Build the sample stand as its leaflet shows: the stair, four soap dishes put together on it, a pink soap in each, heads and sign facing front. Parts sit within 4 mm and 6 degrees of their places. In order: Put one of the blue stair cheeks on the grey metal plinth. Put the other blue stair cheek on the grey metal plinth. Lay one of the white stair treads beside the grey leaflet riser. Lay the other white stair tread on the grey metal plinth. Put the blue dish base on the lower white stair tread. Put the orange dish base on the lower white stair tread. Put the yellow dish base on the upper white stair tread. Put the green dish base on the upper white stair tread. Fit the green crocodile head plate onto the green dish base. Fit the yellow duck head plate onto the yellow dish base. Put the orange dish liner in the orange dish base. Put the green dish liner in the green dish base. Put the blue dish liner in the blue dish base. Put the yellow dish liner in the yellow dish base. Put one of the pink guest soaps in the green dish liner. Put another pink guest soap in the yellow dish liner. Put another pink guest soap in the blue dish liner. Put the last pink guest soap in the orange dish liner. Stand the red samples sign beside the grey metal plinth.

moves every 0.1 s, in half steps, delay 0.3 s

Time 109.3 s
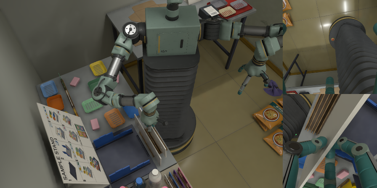C555 R500802414500600499411500455002t500486646i506504646m495503646e440768444 L623758449500600501432501426142t500582647i571459647m429459647e671722495

R492450499502576499500
R489448498500582497500
R484450495500584493500
R477454493499584488500
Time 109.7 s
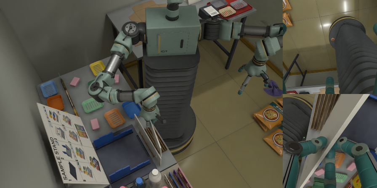C555 R499792414500600499403500477002t500486646i506503646m495503646e438756441 L623758449500600501432501426142t500582647i571459647m429459647e671722495

R470462490495582484500
R462472486493582480500e453498528
R459486486489580478500e447514535
R456496485486580478500
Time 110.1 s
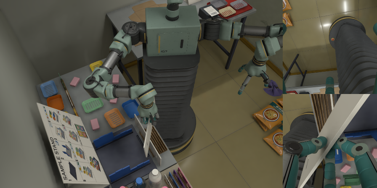C555 R496784413504600498405505530002t500486646i506504646m495503646e432745442 L624758449500600501432501426142t500582647i571459647m429459647e671722495

R456506485481580479500
R456510485480580480500
R459516486477580483500
R462518486476580485500
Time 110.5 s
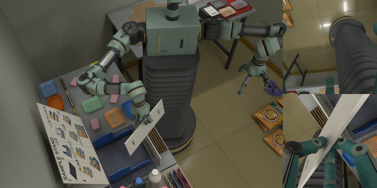C555 R491783410512599489425517563002t500486646i506503646m495503646e425746446 L623758449500600501432501426142t500582647i571459647m429459647e671722495

R465520487473580488500
R466522488473580491500
R467524490471578495500e494518509
R469524489472580499500e511518494
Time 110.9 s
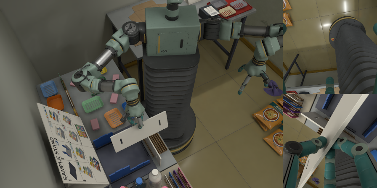C555 R484786406511594468467534588002t500486646i506503646m495503646e416750454 L623758449500600501432501426142t500582647i571459647m429459647e671722495

R470526487471580502500e518510484
R472526486472580503500e529500473
R471526485472580506500e542492463
R472528486473580511500
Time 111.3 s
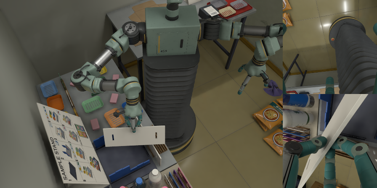C555 R478790403495588453507548588002t500486646i506503646m495503646e416752454 L623758449500600500432501426142t500582647i571459647m429459647e671722495

R472528486472580513500
R474530485475580517500
R474528485476578518500e586440438
R470530483477576523500e600436437
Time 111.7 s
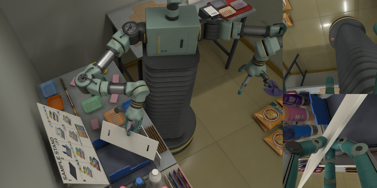C555 R474795401472581448537559572002t500486646i506503646m495503646e421751450 L623758449500600501432501426142t500582647i571459647m429459647e671722495

R463536481476566528500e601442444
R452548476472550536500e596476455
R445558474473532543500
R441562472472516546500
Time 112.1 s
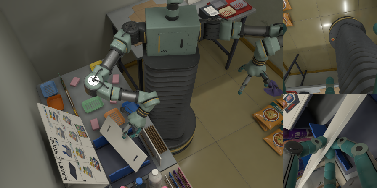C555 R468800398443570457555572543002t500486646i506503646m495503646e434743441 L623758449500600501432501426142t500582647i571459647m429459647e671721495

R447558477475506544500
R457548483479500536500
R470532490487498525500
hold
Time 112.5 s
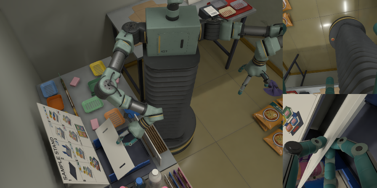C555 R459809393421547461542588522002t500486646i506503646m495503646e448741434 L624758449500600501432501426142t500582647i571459647m429459647e671722495

R493504500
hold
hold
R486496495500506500500
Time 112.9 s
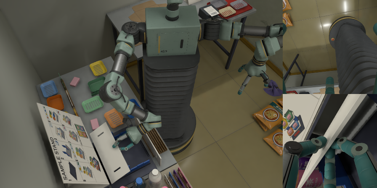C555 R454814391416533457529595515002t500486646i506503646m495503646e453748434 L623758449500600501432501426142t500582647i571459647m429459647e671722495

R473498488500512500500
R459508479501514502500
R457522477503512500500
R467534483
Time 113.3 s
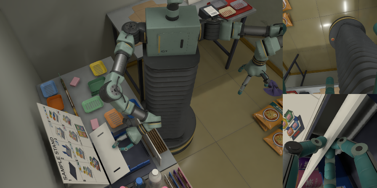C555 R454814391415532458529595515002t500486646i506503646m495503646e453749434 L624758449500600500432501426142t500582647i571459647m429459647e671722495

R481540492
R494538502
R505530506
R514520512
